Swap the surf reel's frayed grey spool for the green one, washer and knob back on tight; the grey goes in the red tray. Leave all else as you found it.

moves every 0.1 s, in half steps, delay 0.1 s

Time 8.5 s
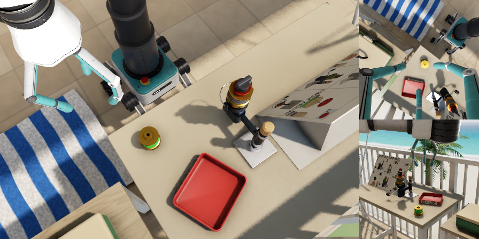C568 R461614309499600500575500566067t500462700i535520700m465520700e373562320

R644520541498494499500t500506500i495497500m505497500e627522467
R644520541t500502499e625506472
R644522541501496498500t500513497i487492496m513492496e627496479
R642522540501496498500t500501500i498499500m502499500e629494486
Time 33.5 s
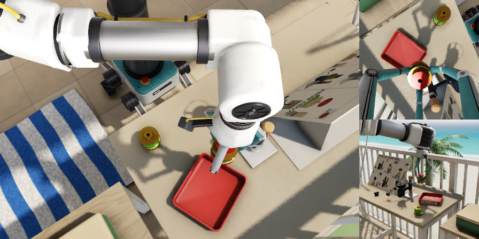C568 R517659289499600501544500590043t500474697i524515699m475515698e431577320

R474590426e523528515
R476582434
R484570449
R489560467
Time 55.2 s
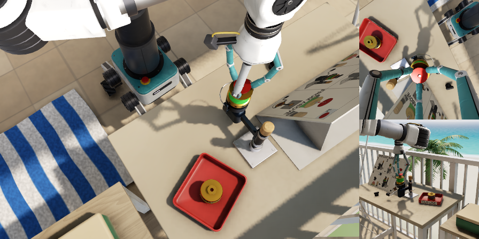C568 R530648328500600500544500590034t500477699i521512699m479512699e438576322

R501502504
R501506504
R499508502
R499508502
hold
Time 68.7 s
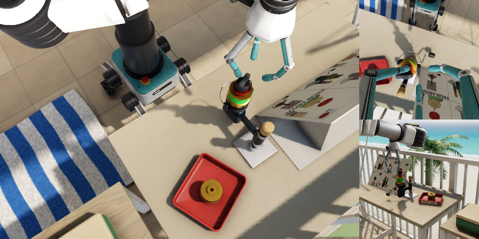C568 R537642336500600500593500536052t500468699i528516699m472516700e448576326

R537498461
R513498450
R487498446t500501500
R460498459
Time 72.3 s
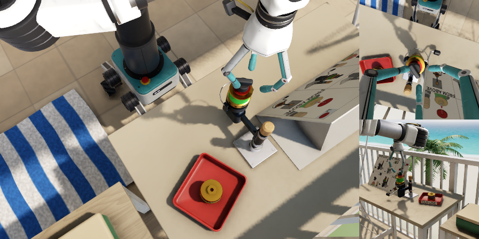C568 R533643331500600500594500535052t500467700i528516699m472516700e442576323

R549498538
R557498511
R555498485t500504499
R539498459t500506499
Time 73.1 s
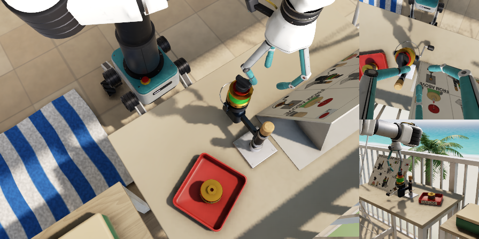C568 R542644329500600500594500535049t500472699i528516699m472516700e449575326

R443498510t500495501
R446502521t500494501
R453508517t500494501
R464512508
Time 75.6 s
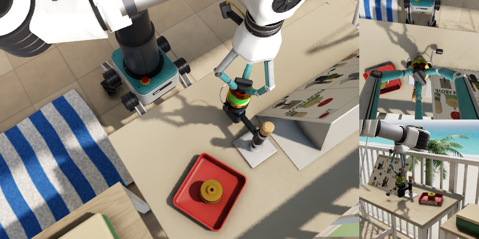C568 R530647328500600500600500505023t500483697i515510698m485508698e438580323

R503494505500610500500m545479475
R503492505499614502500
R503492505499612502500e504516507
R503492505499602502500
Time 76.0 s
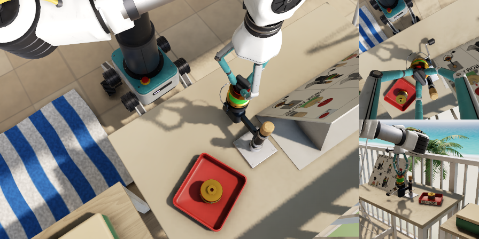C568 R530647328500600500585500447022t500483697i516510698m485508698e439584324

R503492505498588499500
R503492505498560499500
Rt500533486i457471474m545480475
hold
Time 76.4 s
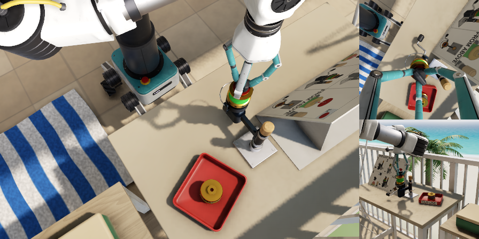C568 R529647329500600500558500419022t500483697i516510698m485508698e439586325

hold
hold
hold
R503492503500534500500
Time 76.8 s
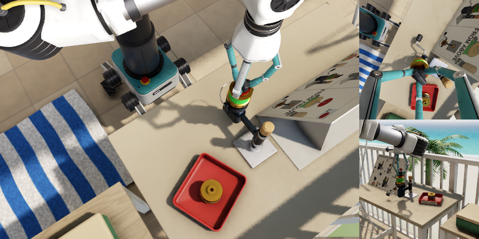C568 R529647329500600500556500417022t500483697i516510698m486508698e439586325

R503492503500568500500
R503492503500596500500m545481475
R503492503500608500500e505518510
R505492504500612500500e504500501
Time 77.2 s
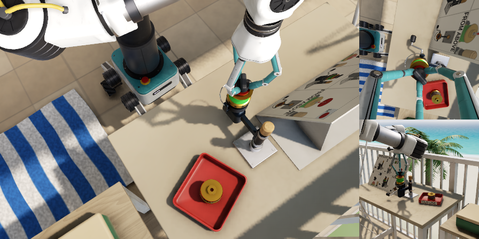C568 R529647329500600500517500401022t500483697i518509698m487509697e439589326

R505492504500612500500t500532486i455474474m542480476e502494499
R506492502500604500500e502494499
R508492502500588500500i452476474m539478477
R508492500500560500500
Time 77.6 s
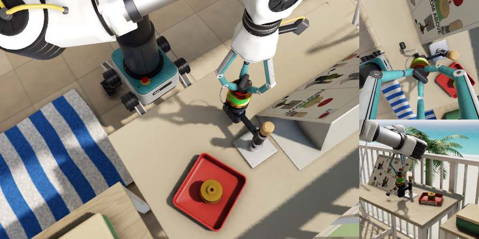C568 R529647329500600500461500408023t500483697i521507698m491511697e439589327

R509492498500534500500i450479474m536476478
hold
Rt501530487i448480473m535474478
hold
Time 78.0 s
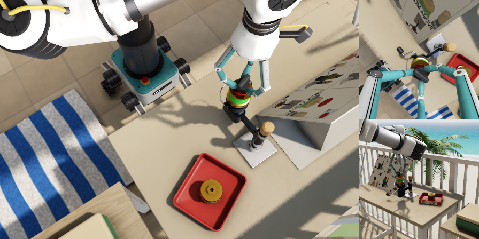C568 R529647329500600500449500414023t500484697i522507698m491512697e439590327

hold
R507492496500532500500t501530488i448481473m534473478
R507492496500556500500
R507492496500556500500t501530488i447482473m534473478
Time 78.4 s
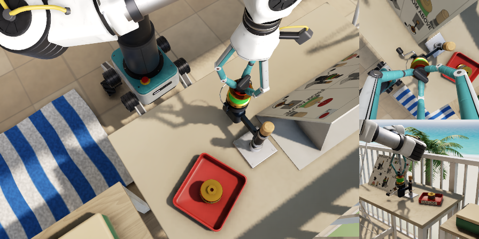C568 R529647330500600500439500420023t500484697i521508698m491511697e439591328

Rt501530488
Rt501530488i446483472m534472478
Rt501530488m533472478
Rt502530488i445484472m533471478
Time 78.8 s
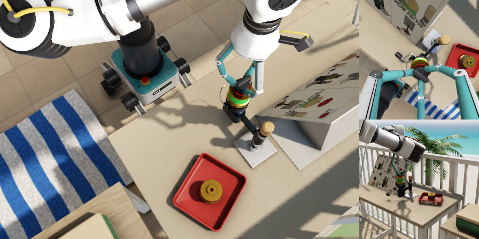C568 R529647330500600500429500430023t500484697i521508698m491511697e440592328

Rt502530488
R506492493500516500500t502530488i445485472
R506492493500538500500t502530488
R506492493500548500500t502529488i444485472m533470478
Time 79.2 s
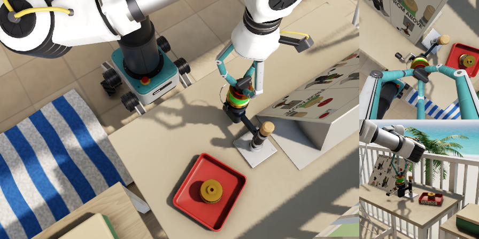C568 R529647330500600500425500434023t500484697i521508698m491511697e440592329

R506492493500538500500t502529488
Rt502529488i443486471m532470478
Rt502529489m532469478
R504492493500508500500t502529489i443487471m531469478
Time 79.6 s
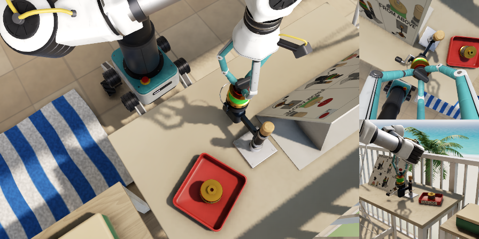C568 R529647330500600500417500445023t500484697i522508698m491511697e440594329

Rt502529489i442487471
Rt502529489m531468478
Rt502522492i455484479m525476485
Rt501507498i484496496m509491496
Rt500499500i500501500m499500500
Ri500501500m499500500
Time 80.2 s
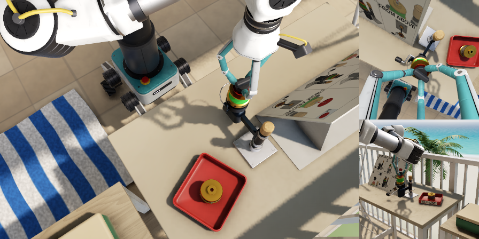C568 R529647330500600500416500446025t500483697i524508698m491512697e440594329

Rt500498500i500502500m498500500
Rt500498500i500502500m498501500
Rt500493500i503504500m493503500
Rt500483501i508509500m484506501
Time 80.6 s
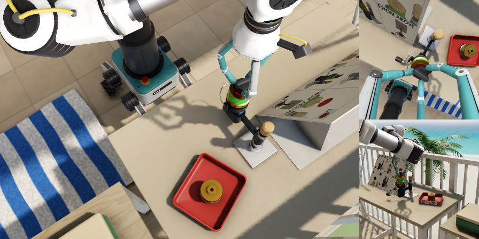C568 R529647330499600501415500447031t500481697i526511699m487513697e440594329

Rt500473502i512511501m480507502
Rt500478501m484506501
Rt500493501i503503501m491503501
Rt500502500i499500500
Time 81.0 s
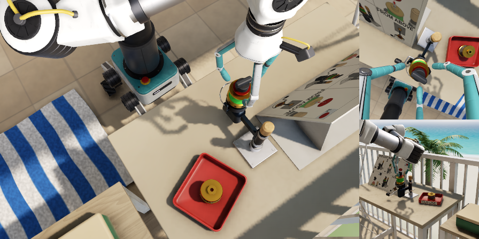C568 R530647329500600500415500448073t500454699i537521700m466521699e440593329

Rt500504500
hold
R501496502
R501486504
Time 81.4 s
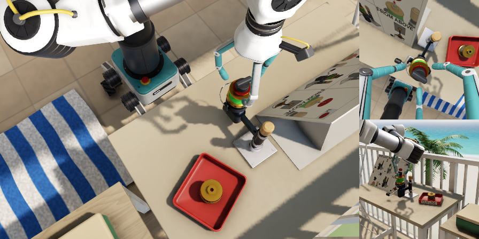C568 R530647329500600500415500448070t500458699i536521700m465521700e440593329

R501474504e500484492
R501458504
R499444502
R498430501e503462484
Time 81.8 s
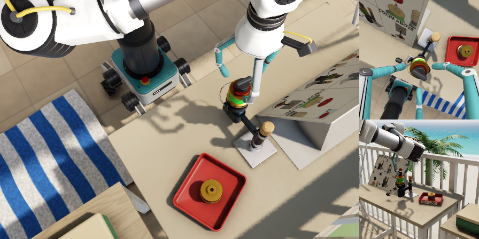C568 R530641329500600500415500447070t500458699i536521700m465521700e441591328

R492418500e494436471
R476410495e479412458
R459408492e456400451
R441420487e437402452
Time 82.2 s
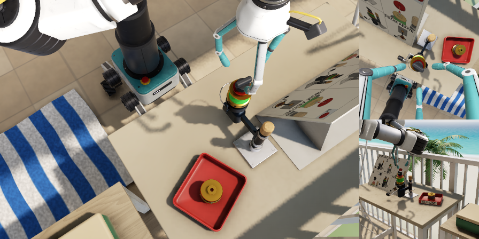C568 R527628328500600500415500447070t500458699i536521700m465521700e438579322

R434432485e430402456
R436450485e431416465
R443460487e439426474
R462474493
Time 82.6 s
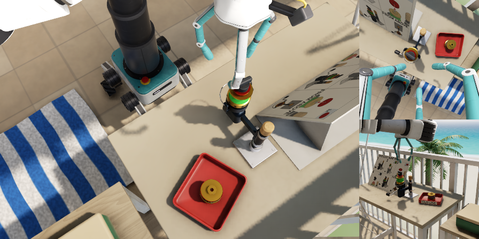C568 R517619325500600500415500447070t500458699i536521700m465521700e427565316

R480486498
hold
hold
hold
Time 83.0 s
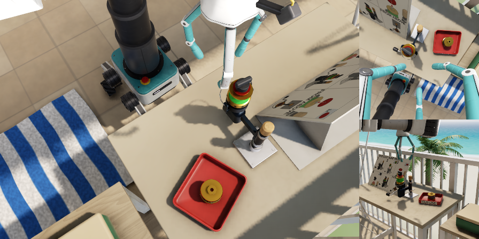C568 R514618324500600500415500447070t500458699i536521700m465521700e425562315

hold
hold
hold
hold
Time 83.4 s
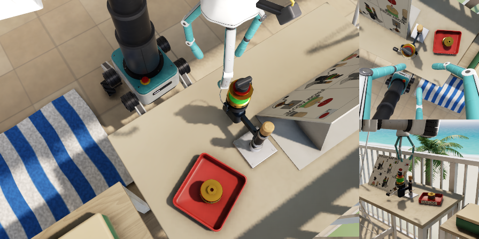C568 R514618324500600500415500448070t500458699i536521700m465521700e425562315

hold
hold
hold
hold
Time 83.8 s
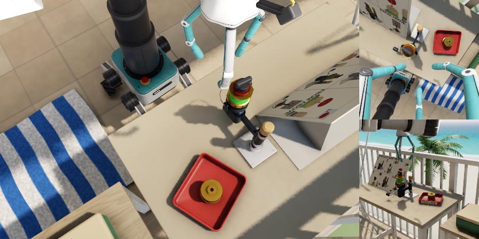C568 R514618324500600500415500448070t500458699i536521700m465521700e425562315

done
